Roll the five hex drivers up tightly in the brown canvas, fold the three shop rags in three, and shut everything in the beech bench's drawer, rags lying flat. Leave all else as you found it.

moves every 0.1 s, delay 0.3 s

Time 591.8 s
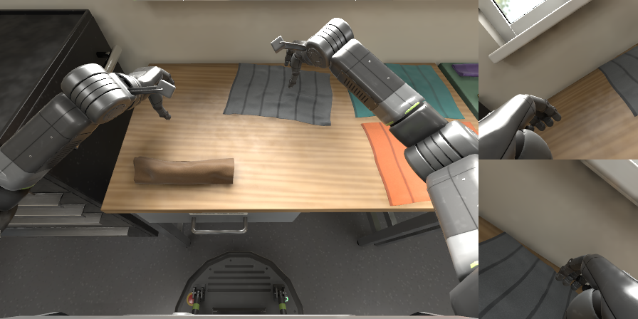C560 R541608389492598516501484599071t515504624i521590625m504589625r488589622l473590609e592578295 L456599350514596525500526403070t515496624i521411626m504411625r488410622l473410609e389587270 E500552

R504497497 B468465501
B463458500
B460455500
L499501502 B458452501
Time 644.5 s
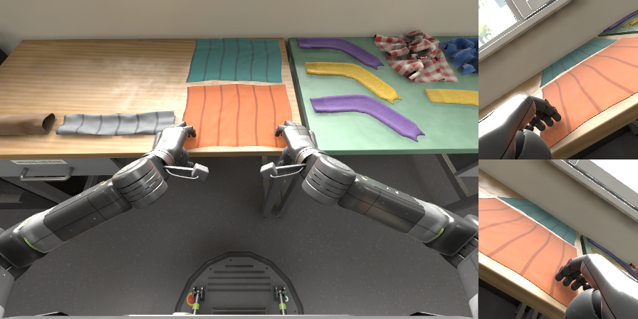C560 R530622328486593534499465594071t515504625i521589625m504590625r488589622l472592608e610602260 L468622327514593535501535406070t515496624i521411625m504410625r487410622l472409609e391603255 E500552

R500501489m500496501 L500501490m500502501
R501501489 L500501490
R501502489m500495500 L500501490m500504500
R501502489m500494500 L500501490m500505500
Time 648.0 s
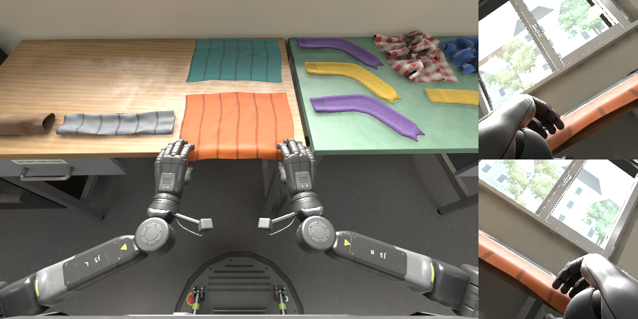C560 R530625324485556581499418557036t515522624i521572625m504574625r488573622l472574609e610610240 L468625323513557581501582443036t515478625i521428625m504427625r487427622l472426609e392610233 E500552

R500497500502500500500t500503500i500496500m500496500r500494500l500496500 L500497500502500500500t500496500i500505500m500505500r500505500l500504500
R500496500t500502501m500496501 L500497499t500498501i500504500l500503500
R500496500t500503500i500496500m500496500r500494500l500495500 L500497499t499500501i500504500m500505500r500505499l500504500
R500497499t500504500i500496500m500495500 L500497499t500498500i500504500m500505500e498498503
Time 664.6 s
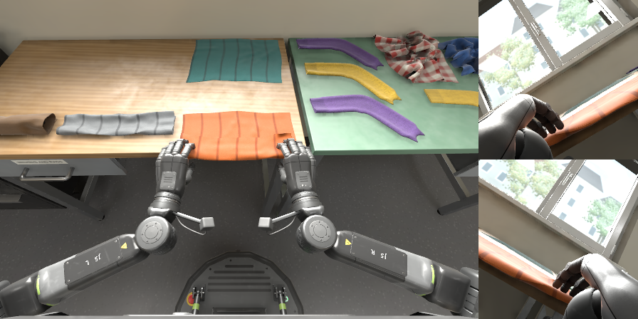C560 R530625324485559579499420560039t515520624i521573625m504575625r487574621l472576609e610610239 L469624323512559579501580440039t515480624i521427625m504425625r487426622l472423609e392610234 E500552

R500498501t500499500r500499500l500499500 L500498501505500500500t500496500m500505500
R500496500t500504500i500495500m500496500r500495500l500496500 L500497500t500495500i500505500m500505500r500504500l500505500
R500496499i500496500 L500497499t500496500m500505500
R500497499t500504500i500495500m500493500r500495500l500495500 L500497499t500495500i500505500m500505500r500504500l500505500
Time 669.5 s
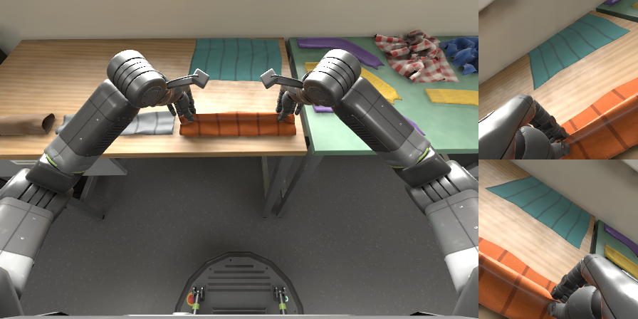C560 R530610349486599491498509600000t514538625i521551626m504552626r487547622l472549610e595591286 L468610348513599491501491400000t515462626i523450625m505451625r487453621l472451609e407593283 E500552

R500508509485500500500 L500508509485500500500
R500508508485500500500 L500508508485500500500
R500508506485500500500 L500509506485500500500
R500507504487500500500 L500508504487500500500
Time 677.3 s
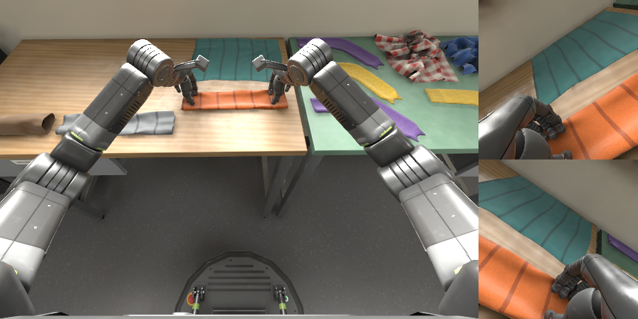C560 R528618375487599501499499600024t515528624i521566625m504566625r488567622l472569610e585590292 L465618375512599501501501400023t515473624i522434625m505435625r488433621l472431609e413592288 E500552

Rr500499500
hold
hold
R500499499
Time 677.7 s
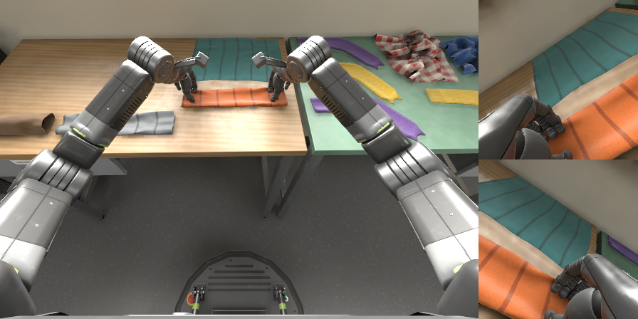C560 R528618377487599501499499600024t515528624i521566625m504567625r488567622l472569610e584590292 L465618376512599501501501400024t515473624i521434625m504434625r488433621l472431609e414591289 E500552

R500498499m500503501
R499497500
R499494500
R500491500t500496500i500504500m501505500r500504500l501503500
R500488502t500490500i500509500m501507499r500509500l501509500
R500488506t500486500i500514500m500511499r500514500l501512500
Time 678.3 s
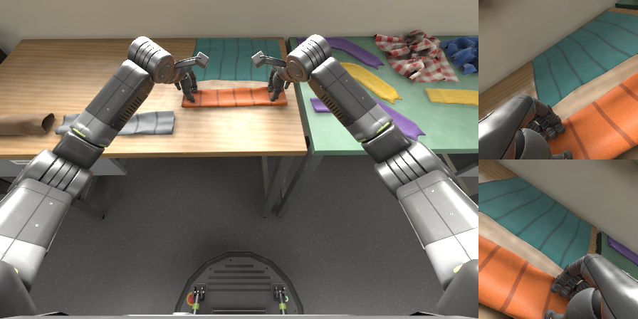C560 R528617377487599501499499600025t515528624i521566625m504569626r488567622l472569610e584590292 L465618376512599501501501400024t515473624i521434625m504434625r488433621l472431609e414591289 E500552

R500490511499500500500t500484500i500516500m500514499r500516500l500516499
R501493514498500500500t500486500i500514500m500513500r500514500
R500494517498500500500
R500495519498500500500
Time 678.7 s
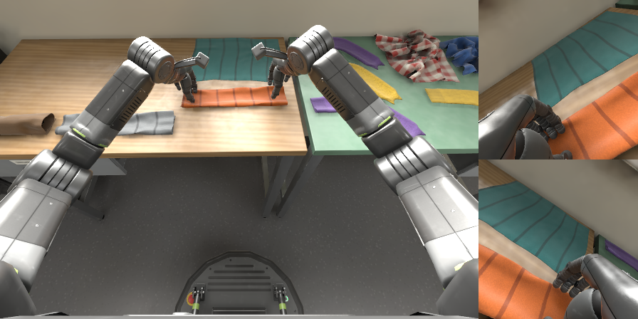C560 R528613379487599500499500600053t515513624i521581625m504582625r488581622l473583610e582587295 L465618376512599501501501400024t515473624i521434625m504433625r488433621l472431609e414591289 E500552

R501496519498500501500
R501496519
R500496517499500500500
R500496514499501500500
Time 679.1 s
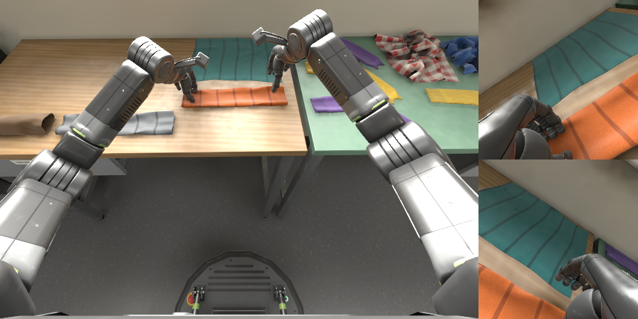C560 R528611386487599497499503600070t515505624i521589625m504589625r488590622l473589609e578583298 L465618376512599501501501400024t515473624i521434625m504433625r488433621l472431609e414591289 E500552

R500497510
R501498506500500500500 Lm500498501
R501498502
R500498500500500500500
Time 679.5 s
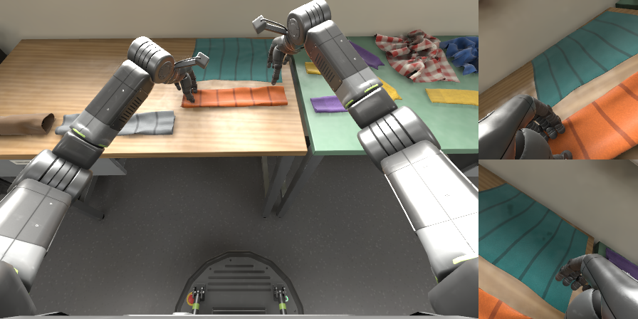C560 R528610394486599495499505600070t515505624i521589625m504589625r488590622l473589609e571576302 L465618376512599501501501400024t515473624i521434625m504433625r488433621l472431609e414591289 E500552

hold
hold
L499500499
L497501499
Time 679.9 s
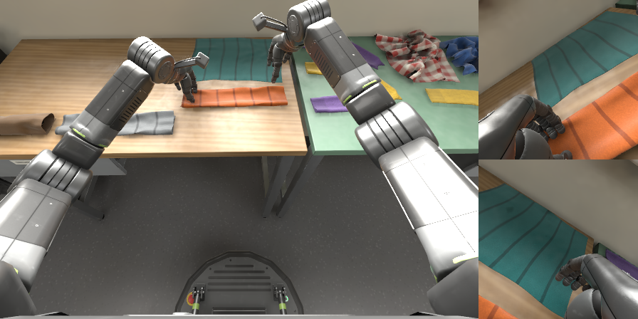C560 R528610394486599494499505600070t515505624i521589625m504589625r488590622l473589609e570576303 L465618376512599501501501400024t515473624i521434625m504433625r488433621l472431609e414591289 E500552

L494501499
L490501498m500498501
L485501498
L479502498
L474502498
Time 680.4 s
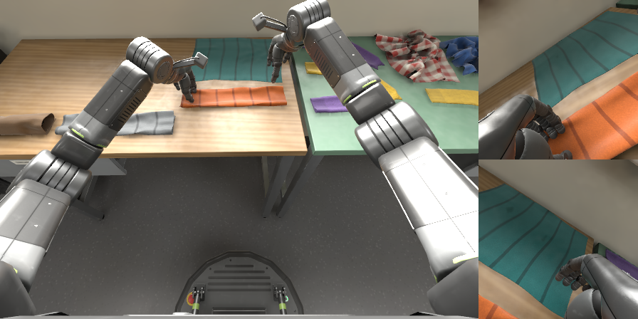C560 R528610394486599494499505600070t515505624i521589625m504589625r488590622l473589609e570576303 L463618376513599501501501400024t515473624i521434625m504433625r488433621l472431609e413591288 E500552

L469502498
L466503498
L465504498m500499501
L464504498
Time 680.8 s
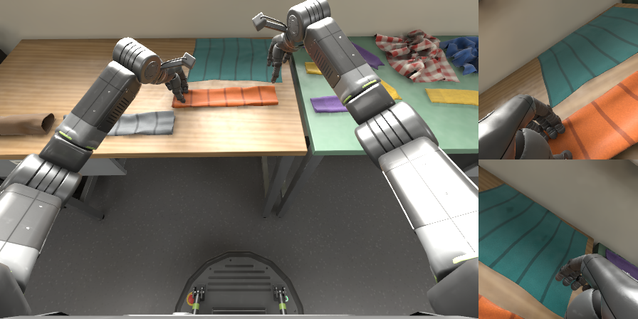C560 R528610394486599494499505600070t515505624i521589625m504589625r488590622l473589609e570576303 L455618376513599502501502400024t515473624i521434625m504433625r488433621l472431609e407591285 E500552

L464504498t499500500
L464505498t499500501
L464505498
L464505497m499497502
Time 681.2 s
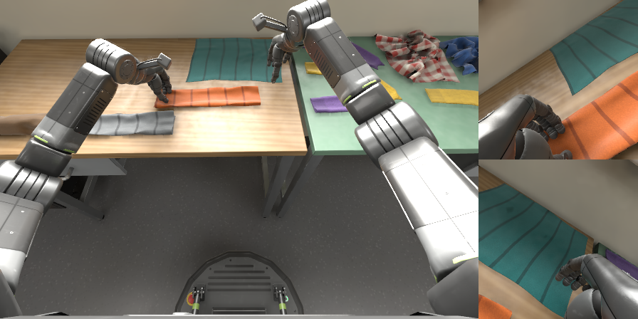C560 R528610394486599494499505600070t515505624i521589625m504589625r488590622l473589609e570576303 L442618376513599502501502400023t516473624i521434625m505434625r488433621l472431609e402590282 E500552

L464505497
L464505498t498502500
L464505498
L464505497
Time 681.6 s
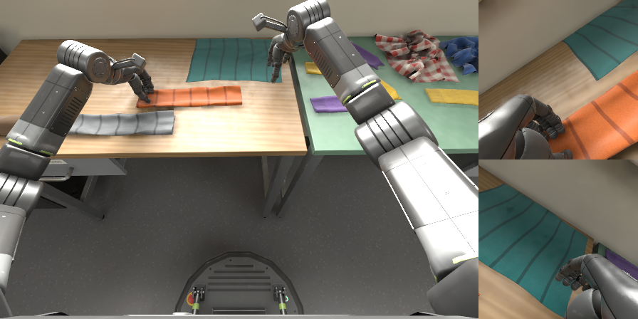C560 R528610395486599494499505600070t515505624i521589625m504589625r488590622l473589609e569576303 L426618376513599502501502400023t516472625i521434625m504434625r488433621l472431609e395588277 E500552

L464505497
L464505497
L464505497t498501499
L464505497
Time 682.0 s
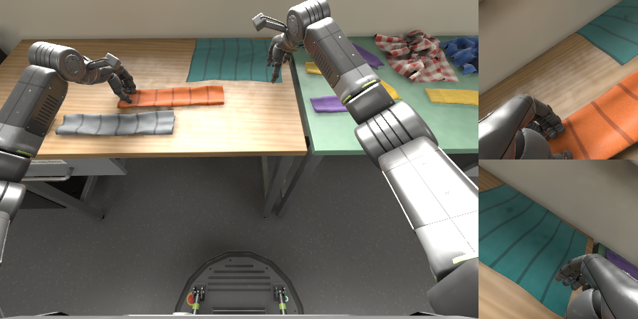C560 R528610395486599494499505600070t515505624i521589625m504589625r488590622l473589609e569576303 L414618376513599502501502400024t515473625i521434625m504434625r488433621l472431609e391586275 E500552

L464505497
L464505497m499496501
L467505497m499498501r500501500l500502500
L471504497t501496499i500502499m500501500r500506500l500506500
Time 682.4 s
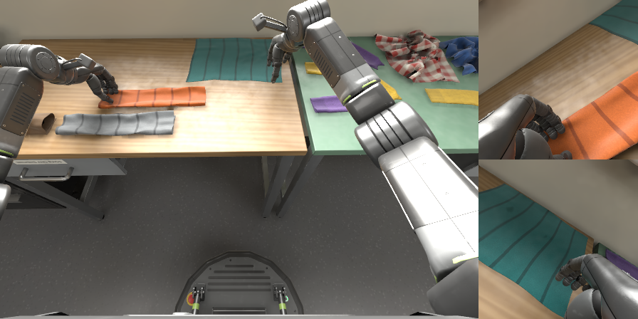C560 R528610395486599495499505600070t515505624i521589625m504589625r488590622l473589609e570576303 L398618375513599502501502400024t514473624i521434625m504434625r488433621l472431609e388583273 E500552

L476504497t501491499i500504499m500503500
L481504498t502489498i500505499
R501499499 L486503498t501492498m500501500
L491502498t500497499r500501501l500502500
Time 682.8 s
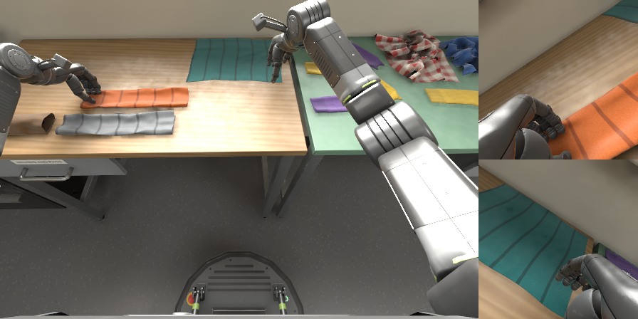C560 R528610395486599494499505600070t515505624i521589625m504589625r488590622l473589609e570576303 L385618375513599502501502400020t515471623i521435624m504436624r488437621l472435609e387581274 E500552

Lt499502501i500500501m500500501r500501501
Lt499504502i500499501l500502500
Lt499504502r500501500l500502500
Ll500502500
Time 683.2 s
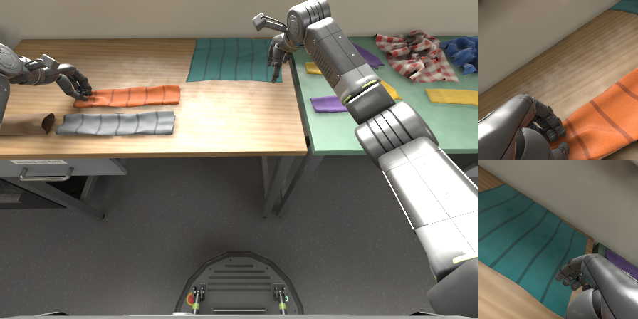C560 R528610394486599494499505600070t515505624i521589625m504589625r488590622l473589609e570576303 L380618375513599502501502400008t516462622i521439624m504439623r488441621l472437609e387580274 E500552

Lm500500501r500502500l500502500
L500499499500500500500t500502500m500499501r499501500l500501500
L500501498t500505500i500497500m500496501r499496501l500496500
L500503497t500507501i500495501m500493501r500491500l500491500
Lt500506501i500494501m500492501r500490500l500491500
L500502498499500500500t500506501m500493502r500490500l500493500
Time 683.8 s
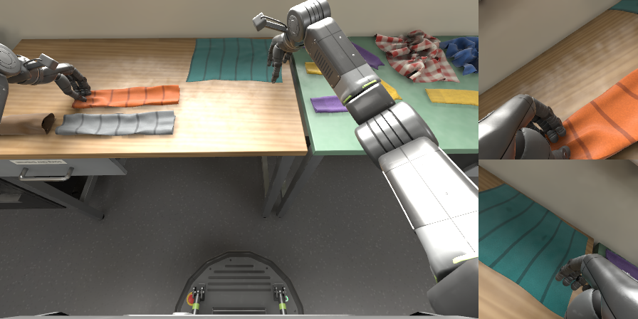C560 R528610394486599494499505600070t515505624i521589625m504589625r488590622l473589609e570576303 L380618375513599502501502400014t515468623i521438625m504440624r487442621l472440609e387580274 E500552

Lt500506501i500496500m499494502r500493501
Lt499507501r500495501
Lt499507501i501497500m499494502
Lm500494502
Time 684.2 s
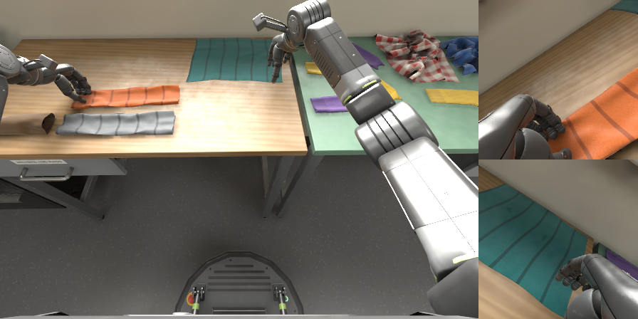C560 R528610394486599494499505600070t515505624i521589625m504589625r488590622l473589609e570576303 L380618375513599502501502400022t516471624i521433625m504435624r488431621l472430609e387580274 E500552

L500502498t499506501m500494502r500499500
L501499498t499506501m500494502
L501495498t499507501i500498501m500493502r500500501
L501491499m500494502r500502500
L501487499t500501500m500498501r500502500l500501500
L501486499t501492499i499503499m500504499r500506499l500504500
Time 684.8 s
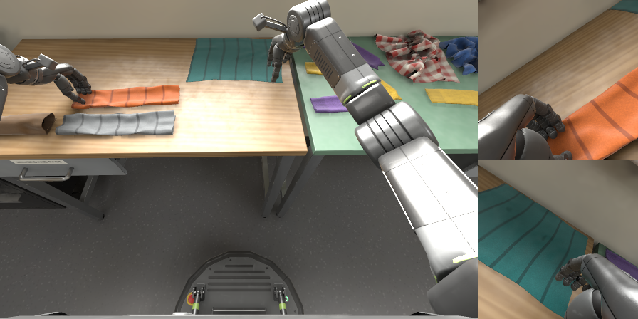C560 R528610394486599494499505600070t515505624i521589625m504589625r488590622l473589609e570576303 L380618375513599501501501400029t515476625i522431625m504432625r488429622l472430609e387579274 E500552

L501488499t501486497i499505498m500506498r500506500
R501499499 L501492499t500498500i500501500m500503499r500499500l501498500
Lm500501500r500497500
L501498499t500505501
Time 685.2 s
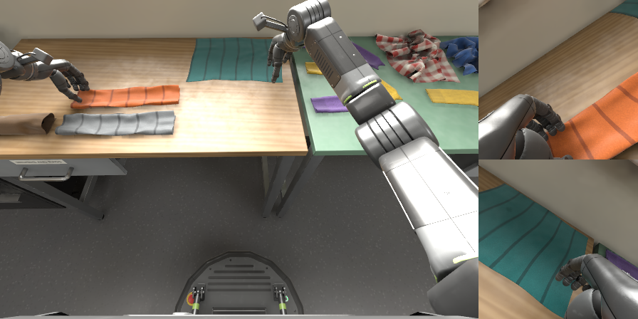C560 R528610394486599495499505600070t515505624i521589625m504589625r488590622l473589609e570576303 L380614374513599501501501400032t515477625i521431626m504429626r488432622l472431609e387578274 E500552

hold
hold
hold
hold
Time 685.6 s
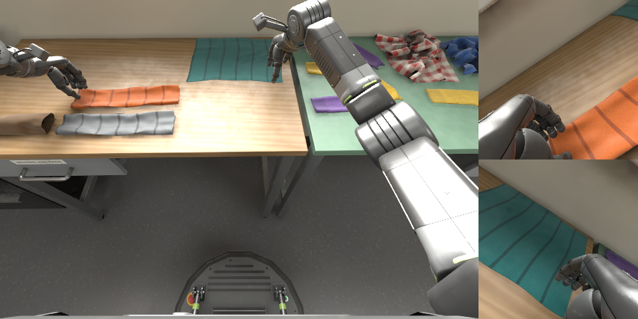C560 R528610394486599494499505600070t515505624i521589625m504589625r488590622l473589609e570576303 L380613374513599501501501400027t515474624i521432626m504432625r488432622l473429609e386578274 E500552

L502498498
L503498498
hold
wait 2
L505498500t500505500i500496500m500495500r500495500l500496500
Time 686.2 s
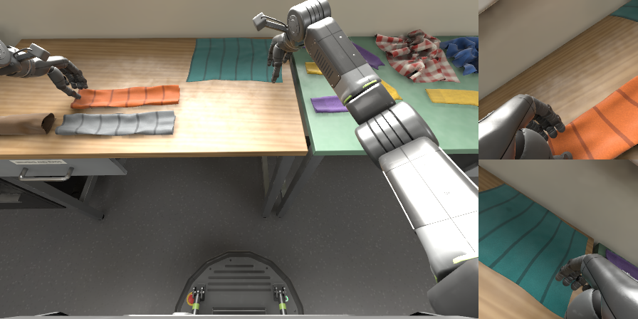C560 R528610394486599494499505600070t515505624i521589625m504589625r488590622l473589609e570576303 L380612374513599501501501400027t515474624i521432626m504432625r488432622l473429609e386578274 E500552

L510497501t500510500i500490500m500490500r500490500l500491500
L519495503t500515500i500485500m500485500r500488500l500486500
L526494505t500517500i500483500m500484500r500486500l500484499
L533493507r500488500
L538492507
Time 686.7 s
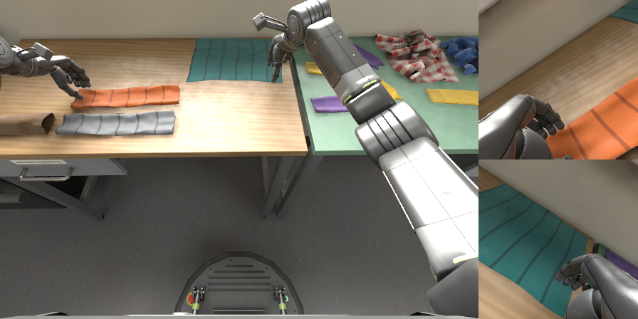C560 R528610394486599494499505600070t515505624i521589625m504589625r488590622l473589609e570576303 L383612375513599501501501400041t515481624i521425626m504425625r488424622l473422609e387578274 E500552

L540491508
L539491508m500499500l500499500
L540492508
L540493508
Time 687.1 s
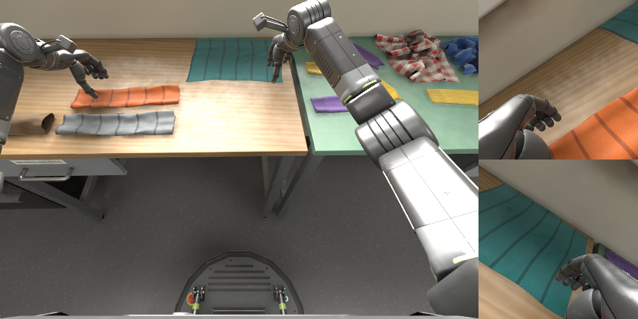C560 R528610394486599494499505600070t515505624i521589625m504589625r488590622l473589609e570576303 L399609379512599501501501400069t515496624i521411626m504411625r487411622l473409608e391580278 E500552

L539495508
R501499499 L538497508499500500500
R501500499 L537499508
L536501508499500500500
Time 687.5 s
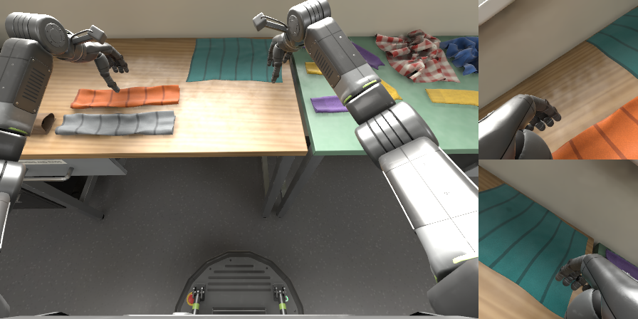C560 R528610394486599494499505600070t515505624i521589625m504589625r488590622l473589609e570576303 L416607382513599501501501400070t515496624i521410626m504411625r487411622l473408608e397581283 E500552

R501500498 L536502509499500500500
L535501509499500500500e520496515
R501500499 L535502508499500500500
R501500499 L535502508499500500500
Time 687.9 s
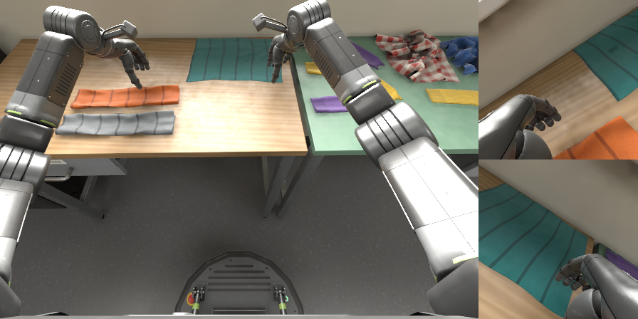C560 R528610394486599494499505600070t515505624i521589625m504589625r488590622l473589609e570576303 L431608386513599499501499400070t515496624i521410626m504411625r487411622l473408608e405581289 E500552

L536503509
R501499499 L536503509499500500500
R501500499 L535502508
R501500499 L535502508499500499500
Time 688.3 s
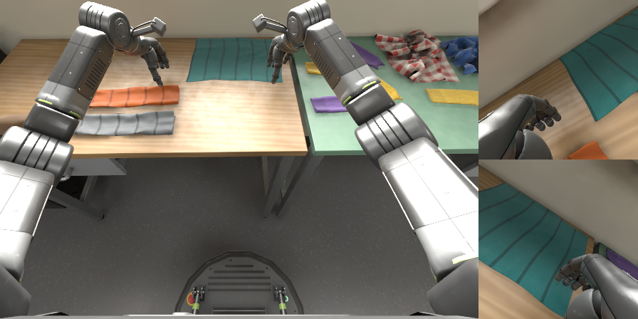C560 R528611394486599494499505600070t515505624i521589625m504589625r488590622l473589609e570576302 L443609390513599498501497400070t515496624i521410626m504411625r487410622l473408608e411580293 E500552

R501501498 L533503508
R501501498 L529503506499500500500
R501503499 L521505504
R500505499 L514505503
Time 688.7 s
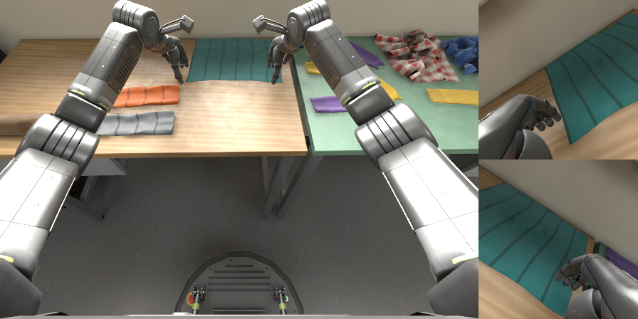C560 R528611394486599494499505600070t515505624i521589625m504589625r488590622l473589609e570576302 L460611394514599496501495400070t515496624i521410626m504411625r487410622l473408608e425578300 E500552

R499507498 L507508500
R499508498 L502508499
R500508499 L500508498
R500506499 L500506499
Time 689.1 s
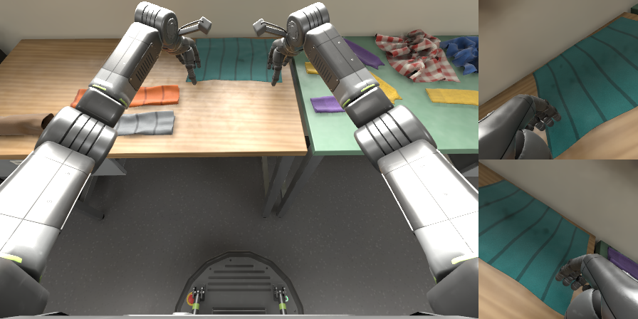C560 R528614394486599494499505600070t515505624i521589625m504589625r488590622l473589609e570577302 L466614396513599495501495400070t515496624i521410626m504411625r487410622l473408608e431577301 E500552

R500504499 L500504499
R500502499 L500502498
hold
L500500499
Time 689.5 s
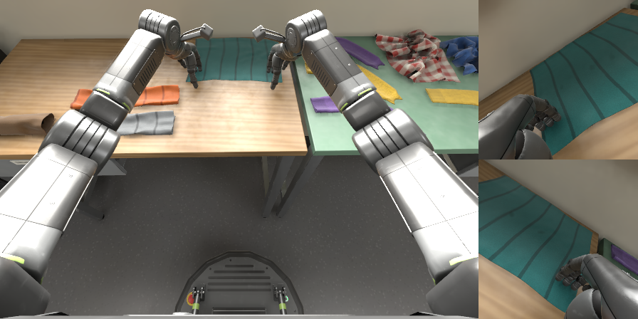C560 R528617394486599494499505600070t515505624i521589625m504589625r488590622l473589609e569579301 L466617396513599495501495400070t515496624i521410626m504411625r487410622l473408608e431579301 E500552

hold
hold
hold
hold
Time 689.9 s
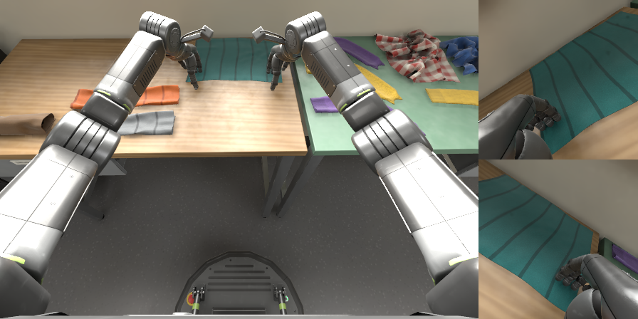C560 R528617394486599495499505600070t515505624i521589625m504589625r488590622l473589609e569579301 L467618396513599495501495400070t515496624i521410626m504411625r487410622l473408608e431579301 E500552

R501499498
L499499498
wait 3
R500499497m499499500 L500500498
R500500495 L500500495
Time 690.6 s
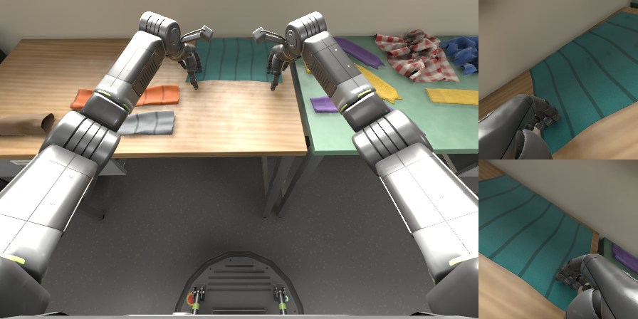C560 R529617394486599495499505600070t515505624i521589625m504590625r488590622l473589609e570579301 L466618396513599495501495400070t515496624i521410626m504411625r487410622l473408608e431579301 E500552

R500501491 L501500490
R501502486 L501500485
R502502480 L501500481
R502502477 L501500477
R502502475499500501500 L501500475
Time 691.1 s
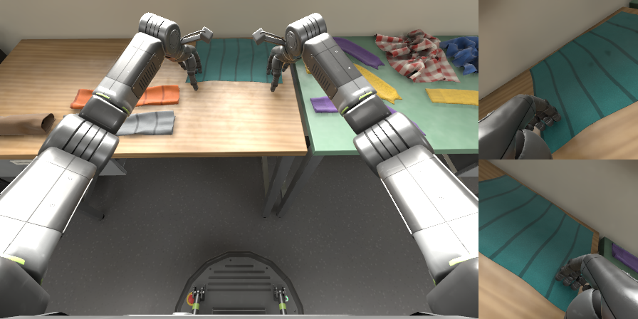C560 R528618392486599495499505600070t515504624i521589625m504590625r488590622l473589609e571580300 L467618394513599496501495400071t515496624i521410626m504410625r487410622l473408608e429581300 E500552

R502501474 L501500474m500502500
R502501474 L502500474
R502501475 L502499474
R502501474 L502499474
